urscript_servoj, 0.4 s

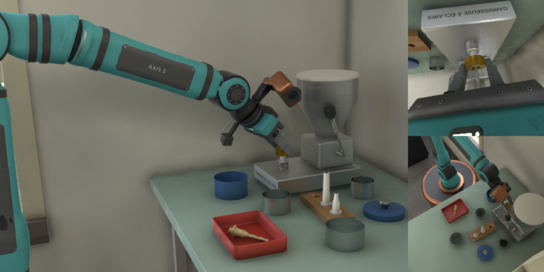R joints -5 -4 117 4 24 -4, 740 60 103, 68 8 -73, -11 99 0, 39. Camera 97 -1112 495, 34 91 -26, 93 -36 -5
servoj([-0.0806, -0.0714, 2.0349, 0.0612, 0.4235, -0.0772])
rq_move(164)

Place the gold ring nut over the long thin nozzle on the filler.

servoj([-0.1200, -0.0550, 2.0572, -0.2334, 0.4081, 0.3171])
rq_move(187)
